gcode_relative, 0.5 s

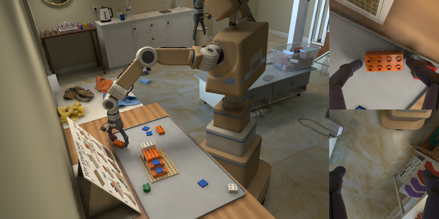R 348 -213 352, 0 0 -100, 0 100 0, 126, tips 0 -74 146, 0 74 147. L 336 661 28, 0 0 -100, 100 0 0, 74, tips 0 45 146, 0 -45 146. Base. Camera -530 1361 814, 54 -68 -50, -81 -58 -8

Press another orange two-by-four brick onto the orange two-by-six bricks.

T2 G91 G1 X0.3 Y-0.1 Z-0.4 A0.0 B0.0 C0.0 S27.0
T2 M100 (thumb) 0.0 -23.9 -3.6
T2 M100 (index) 0.0 34.0 -6.2
